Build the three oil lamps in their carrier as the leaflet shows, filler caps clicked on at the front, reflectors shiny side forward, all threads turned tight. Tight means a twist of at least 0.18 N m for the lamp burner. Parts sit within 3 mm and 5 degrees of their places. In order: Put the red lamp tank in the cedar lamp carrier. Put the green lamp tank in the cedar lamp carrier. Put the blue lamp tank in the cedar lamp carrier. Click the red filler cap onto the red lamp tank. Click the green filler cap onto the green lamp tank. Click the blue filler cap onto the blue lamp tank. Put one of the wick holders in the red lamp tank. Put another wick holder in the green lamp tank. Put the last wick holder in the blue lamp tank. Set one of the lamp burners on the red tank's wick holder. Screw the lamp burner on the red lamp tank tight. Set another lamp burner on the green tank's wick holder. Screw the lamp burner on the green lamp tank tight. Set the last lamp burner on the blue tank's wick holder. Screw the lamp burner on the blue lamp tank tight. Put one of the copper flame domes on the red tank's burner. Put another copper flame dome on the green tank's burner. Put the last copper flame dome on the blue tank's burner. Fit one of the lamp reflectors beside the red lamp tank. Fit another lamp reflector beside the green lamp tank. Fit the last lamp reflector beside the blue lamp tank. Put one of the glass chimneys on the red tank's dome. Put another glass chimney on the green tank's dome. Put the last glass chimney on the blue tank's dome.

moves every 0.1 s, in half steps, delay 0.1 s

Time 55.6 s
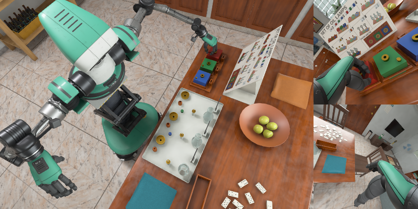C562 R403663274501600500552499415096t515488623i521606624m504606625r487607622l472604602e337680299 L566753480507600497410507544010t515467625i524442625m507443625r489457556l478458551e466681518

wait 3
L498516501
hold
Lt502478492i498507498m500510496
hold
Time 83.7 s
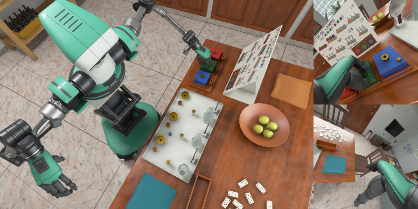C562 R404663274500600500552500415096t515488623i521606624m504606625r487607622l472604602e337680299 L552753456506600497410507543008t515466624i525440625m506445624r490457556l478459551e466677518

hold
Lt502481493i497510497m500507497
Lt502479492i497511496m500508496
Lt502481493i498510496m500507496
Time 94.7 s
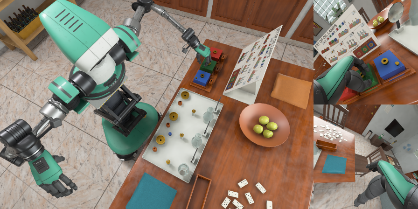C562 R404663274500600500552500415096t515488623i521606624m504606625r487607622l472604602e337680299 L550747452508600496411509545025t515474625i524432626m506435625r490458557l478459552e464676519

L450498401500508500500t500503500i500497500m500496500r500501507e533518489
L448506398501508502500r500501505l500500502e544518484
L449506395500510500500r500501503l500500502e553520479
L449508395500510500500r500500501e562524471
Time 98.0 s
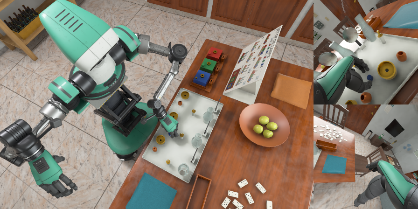C562 R404663274500600500552500415096t515488623i521606624m504606625r487607622l472604602e337680299 L492765342505600495431507572029t515475625i524432626m506430625r490460566l479461560e508710440

L500510500t500495500i500506500m500504500
Lt500495500i500506500m500504501
Lt500495500i500506500m500504501
Lt500495500i500506500m500505500
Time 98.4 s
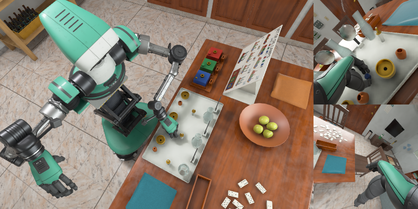C562 R404663274500600500552500415096t515488623i521606624m504606625r487607622l472604602e337680299 L492767342505600495431507572017t515469625i524439626m506435626r490460566l479461560e508711440

Lt500500499i500501500m500506500
Lt500500499m500506499
Lt500496499i499504499m500501499
Lt501487497i499508498m500502498r500500498l500499499
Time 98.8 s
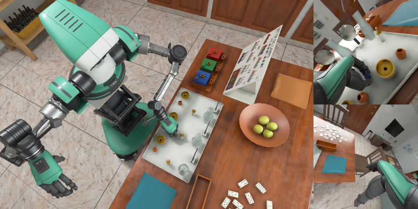C562 R404663274500600500552500415096t515488623i521606624m504606625r487607622l472604602e337680299 L492767342505600495431507572014t515469625i524441626m506440626r490460566l479461560e508711440

Lt502480494i499510497m500505497r500500497l501500497
Lm500507497l501500497
Lt502484495i498509497r500500497l501500497
Lt502484495m499508497r500500497l501500497
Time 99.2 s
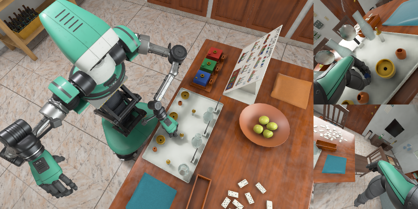C562 R404663274500600500552500415096t515488623i521606624m504606625r487607622l472604602e337680299 L492767342505600495431507572010t515466624i525443626m506439625r490460564l479461557e508711440

L500496500r500500497
L501492502t503483494r500500497l500500498
L503476505i497510496r500499497l500500498
L508460516t503482494m500508496l500500498e510476515
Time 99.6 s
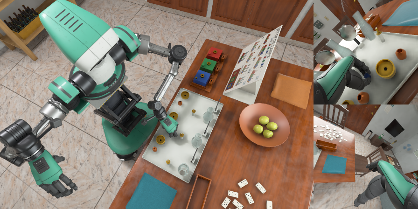C562 R404663274500600500552500415096t515488623i521606624m504606625r487607622l472604602e337680299 L492766342505600495431507572010t514466624i525443626m505439625r490460560l479461554e508710440

L521450541500498500500r500499498l500499498e513468544
L535450570500494500500m500509496r500499498e512466572
L544458588501492502500t503480493i498511496e506468596
L548468595501492502500t503478492i498512495m500510496r499499499l500499499e496470604
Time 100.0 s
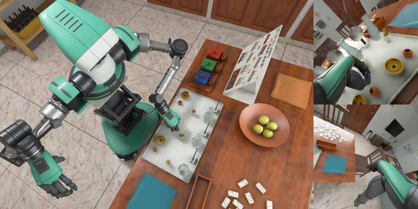C562 R404663274500600500552500415096t515488623i521606624m504606625r487607622l472604602e337680299 L497756352505600495429507570009t515466624i524443626m505440625r490459557l479460552e511704454

L549476597500492500500r499499499e488470609
L548482600502492499500i497512495l500499499
L550482599503492501500r500498499
L550480599501494502500
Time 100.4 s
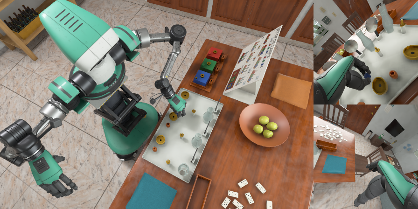C562 R404663274500600500552500415096t515488623i521606624m504606625r487607622l472604602e337680299 L508751372506600495425507566009t514466624i525444625m506440625r490458556l478459551e507698476

L548480600500494500500
L548480600500492500500
L550482599500492500500
L550482599501492502500
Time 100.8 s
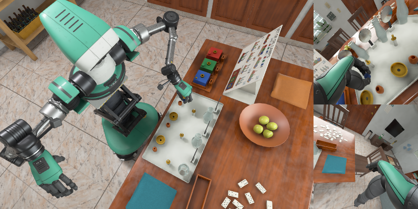C562 R404663274500600500552500415096t515488623i521606624m504606625r487607622l472604602e337680299 L518747392506600495422507562009t514466624i525444625m506440625r490457556l478459551e496690497

L550482599501492502500
L550482599502492499500
L550482599502492499500
L547484598500492500500e427480546
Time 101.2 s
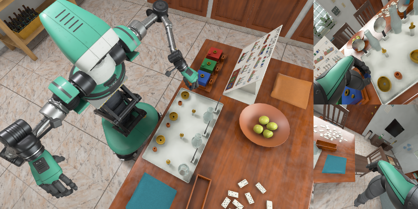C562 R404663274500600500552500415096t515488623i521606624m504606625r487607622l472604602e337680299 L529744412506600496419507558009t514466624i525444625m506440625r490457556l478459551e481683511

L543494591500492500500
L540506579500492500500t505479492
L526520552
L513528525
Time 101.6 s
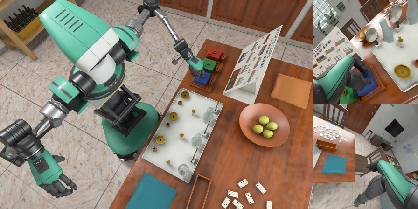C562 R404663274500600500552500415096t515488623i521606624m504606625r487607622l472604602e337680299 L538743429506600496416507553009t515466624i525444625m506440625r490457556l478459551e471681516

L503522508
L500510500
hold
hold
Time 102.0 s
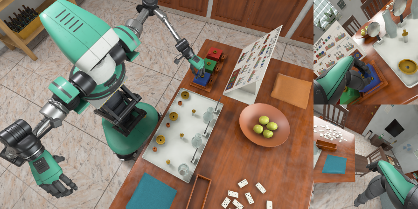C562 R404663274500600500552500415096t515488623i521606624m504606625r487607622l472604602e337680299 L538747431506600496416507553009t515466624i525444626m506440625r490457556l478459551e471681516

hold
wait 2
L498506501
L496512500
L496514500t503479492i496513495
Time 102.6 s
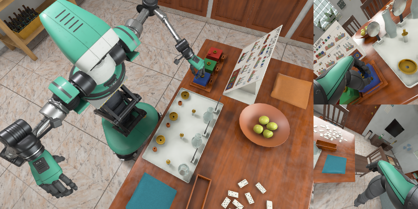C562 R404663274500600500552500415096t515488623i521606624m504606625r487607622l472604602e337680299 L538748431506600496416507553009t515466624i525444626m506440625r490457556l478459551e471681516

L498512501
L500510500
L500510500
L500510500
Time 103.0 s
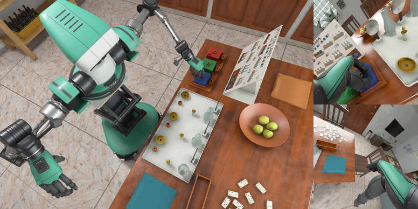C562 R404663274500600500552500415096t515488623i521606624m504606625r487607622l472604602e337680299 L538750431506600497416507553009t515466624i524443626m506440625r490457556l478459551e472681516

L500510500
L500510500
L501512502
L501514502
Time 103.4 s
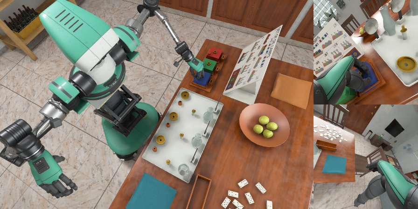C562 R404663274500600500552500415096t515488623i521606624m504606625r487607622l472604602e337680299 L538753431506600496416507553009t515466624i524444626m506440625r490457556l478459551e473681515

L498518501
L499518503
L501518502
hold
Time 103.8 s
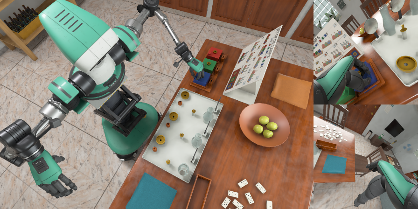C562 R404663274501600500552499415096t515488623i521606624m504606625r487607622l472604602e337680299 L538753431507600496416508553009t515467624i524445625m506441624r490457556l478459551e473681515

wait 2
L499506503t503478492i498511495m500508497
L499498503
L501492502
L501490502
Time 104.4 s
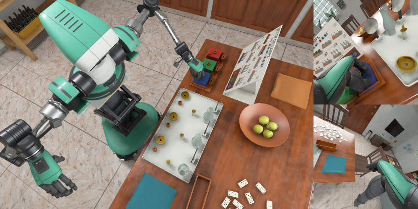C562 R404663274500600500552500415096t515488623i521606624m504606625r487607622l472604602e337680299 L538753431506600496416507553009t515466624i524445625m506440625r490457556l478459551e472681515

hold
L498494501
hold
hold
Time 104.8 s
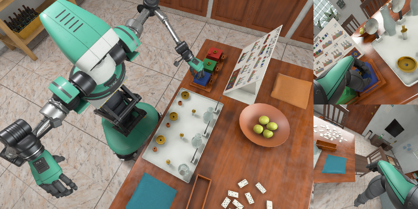C562 R404663274500600500552500415096t515488623i521606624m504606625r487607622l472604602e337680299 L538752431506600497416507553009t515466624i524445625m506440625r490457556l478459551e472681516

hold
L500502500
L500506500
L500506500
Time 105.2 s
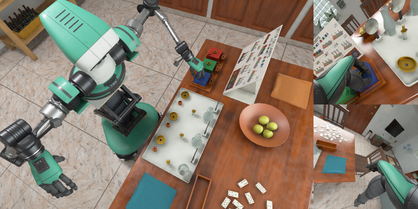C562 R404663274500600500552500415096t515488623i521606624m504606625r487607622l472604602e337680299 L538752431506600497416507553009t515466624i524445625m506440625r490457556l478459551e472681516

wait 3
Lt501489497i498506498m500505498
L500498500t500501500i500501500m500501500
L500496500i500499500m500499500
L499490498t500501500i500499500m500498500
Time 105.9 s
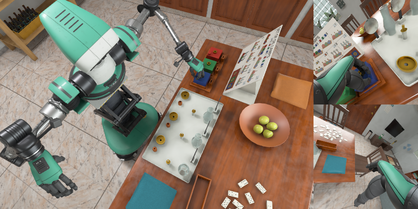C562 R404663274500600500552500415096t515488623i521606624m504606625r487607622l472604602e337680299 L538753431506600497416507553011t515468625i525444626m506440625r490457556l478459551e473681515

L498478497t500501500i500498500m500497500
L498464485t500502500i500497500m500497500
L495460454501500502500t500507500i500489500m500492500r500502504l500500502
L490464419t500508500i499488500m500492500r500501503l500501503
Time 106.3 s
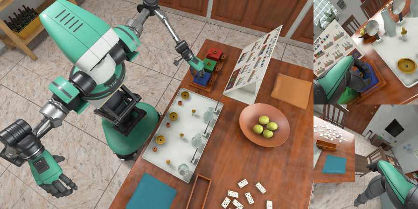C562 R404663274500600500552500415096t515488623i521606624m504606625r487607622l472604602e337680299 L538749430506600496415507553015t515469625i525442625m506437625r490457556l478459551e472681516

L486474395502500503500m501495500r500502507l501502506
L485480386502500503500r500500504l500501503
L485486382502500503500r500500504
L483488383502500503500r500500502l500500502e589530412
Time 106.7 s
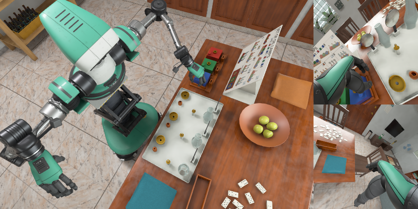C562 R404663274500600500552500415096t515488623i521606624m504606625r487607622l472604602e337680299 L535743411504600498415504553032t515477625i524430625m506430625r490459562l478460556e487686506

L483488383502500503500r500500502e582522401
L484488385
L484500392501500502500r500501501l501500502
L486510402501500502500r500501501
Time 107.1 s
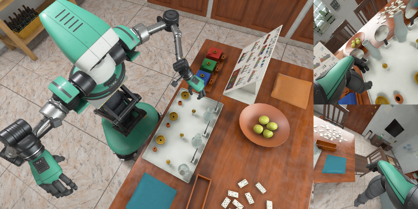C562 R404663274500600500552500415096t515488623i521606624m504606625r487607622l472604602e337680299 L531740384501600499415501553032t515477625i524430626m507430625r490459565l478460558e506692481

L490524435501500502500
L495530470r500500501
L499522494r500500501
L500510500
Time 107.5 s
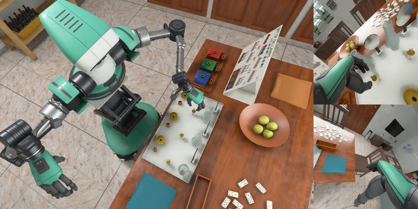C562 R404663274500600500552500415096t515488623i521606624m504606625r487607622l472604602e337680299 L529745373500600500415500553032t515477625i524430626m507430625r490459566l479460559e509695472

hold
L500500500
hold
hold
hold
